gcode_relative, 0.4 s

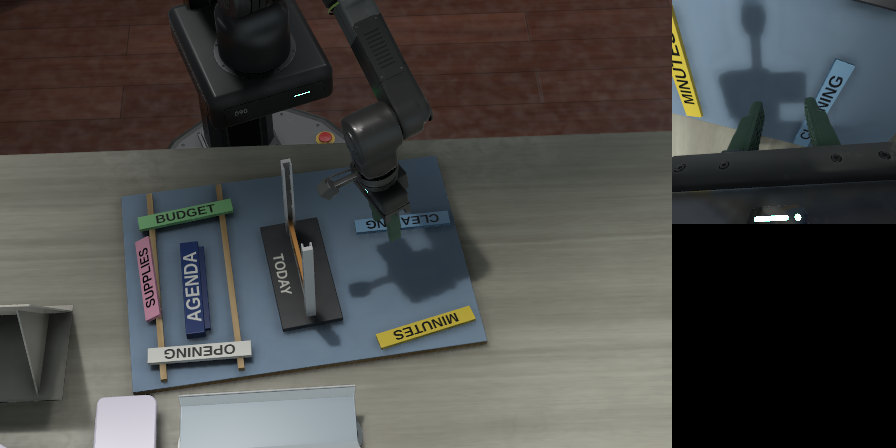R 615 44 105, 9 11 -99, -99 -12 -10, 42. Camera 1622 -437 1619, -55 21 -81, 37 93 -1

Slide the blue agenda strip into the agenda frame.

G91 G1 X-22.8 Y44.3 Z-24.8 A-10.0 B3.9 C-12.5 S41.6
